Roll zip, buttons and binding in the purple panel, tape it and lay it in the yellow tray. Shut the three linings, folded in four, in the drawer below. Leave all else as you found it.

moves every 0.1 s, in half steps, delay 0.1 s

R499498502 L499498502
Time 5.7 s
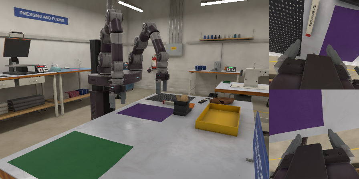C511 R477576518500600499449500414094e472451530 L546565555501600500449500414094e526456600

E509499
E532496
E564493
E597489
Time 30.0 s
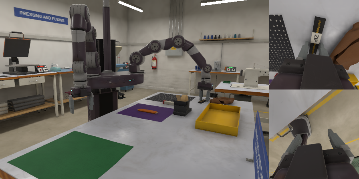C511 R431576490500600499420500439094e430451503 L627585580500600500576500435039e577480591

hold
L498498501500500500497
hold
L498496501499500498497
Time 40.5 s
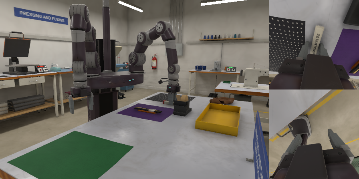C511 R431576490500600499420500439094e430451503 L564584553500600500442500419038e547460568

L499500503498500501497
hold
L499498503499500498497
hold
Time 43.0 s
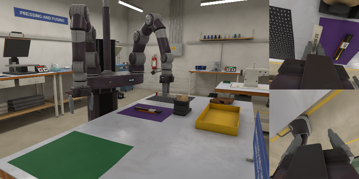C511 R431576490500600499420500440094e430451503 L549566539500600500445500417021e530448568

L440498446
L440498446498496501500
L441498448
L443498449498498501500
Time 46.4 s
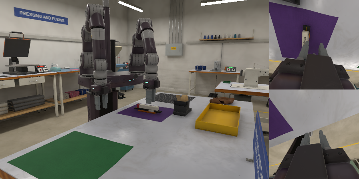C511 R459573493500600501432501426036e449449509 L523567499500600501449501414036e515459547

R565494515499488498500 L511500449
R562498519501488497500 L511502451500500500500
R560500523502490499500 L511504453
R556500525502490499500 L511510456
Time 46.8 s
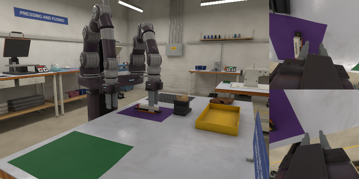C511 R472573496500600501439501421036e458449513 L526568487501600502449502414036e516467541

R553502527501490497500 L507516462
R548506527501490497500 L504526473499500498500
R544512524502490499500 L501536486
R532526517502490499500 L502538495
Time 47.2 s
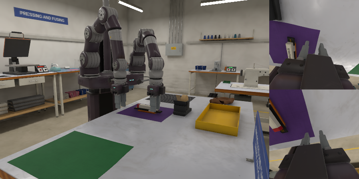C511 R483574501501600501445501417036e465451516 L528573480501600503449503414036e517476536

R515536510501492497500 L502536499
R505524504 L501522502
hold
R499498503500498500500
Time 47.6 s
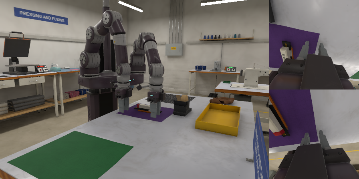C511 R487580503501600502449502414036e470456515 L528580479501600502449503414036e518481534

hold
R501498502500500500500 L499498503
R501500502 L499500503
R499506503 L499506503
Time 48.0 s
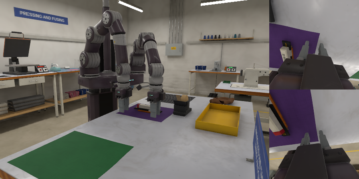C511 R487580503501600502449502414036e471456515 L528579479501600502449502414036e518481534

R499514503 L500514504
R502516504 L502516504
R502516504 L502516504
R500516504 L499516503
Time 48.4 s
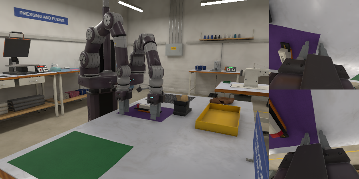C511 R487583503501600502449502414036e472458514 L528583479501600502449502414036e518482533

R499516503 L499516503
hold
R499510503 L501504502
hold
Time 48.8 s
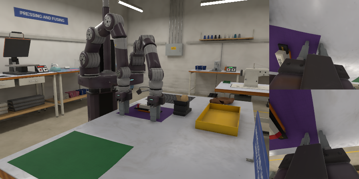C511 R487584503502600501449502414036e473460513 L528585480501600502449502414036e518485533

L501502502
R499510503503500501491 L501502502500500500491
R501508506 L503502505
R504504512500500500490 L505502509500500500482
R506504515 L507502512
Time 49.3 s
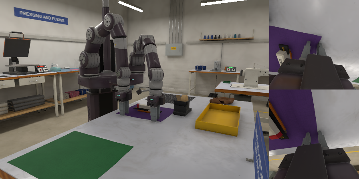C511 R487584503502600502449502414028e473460513 L528585480502600502449502414027e518484533

R507504512501500502491 L507502512501500502491
R505504513501500502491 L505502513501500502491
R504504512500498500495 L504504512500500500495
R504504512 L505504513
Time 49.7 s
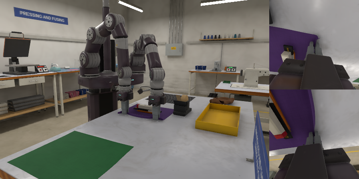C511 R489584506501600502449502414008e474459515 L529585482501600502449502414008e519483534

R504504512 L505504513
hold
hold
R500504504
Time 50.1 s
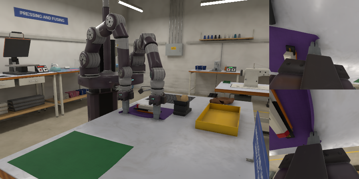C511 R489584507502600502450502414002e475459516 L530585483501600502449502414002e520482534

hold
hold
hold
hold
hold
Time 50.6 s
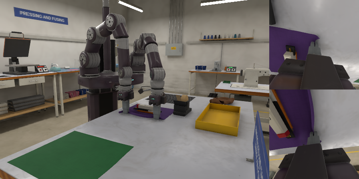C511 R489584507502600502450502414002e475459516 L530585483501600502449502414002e520482534

hold
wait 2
R499502503 L500502504
R499494503499502503500 L501494506498500501500
R499484503496502505500 L501482506495500503500
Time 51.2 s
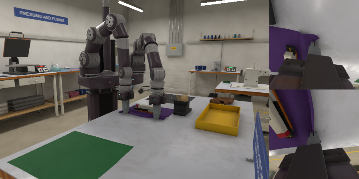C511 R489584507502600502450502414002e475459516 L530585483501600502449502414002e520482534

R501474506491500505500 L503472505491500505500
R504470512488498507500 L503470510489500508500
R506468515483500511500 L506466515483500511500
R509466518478500514500 L510464519478500514500
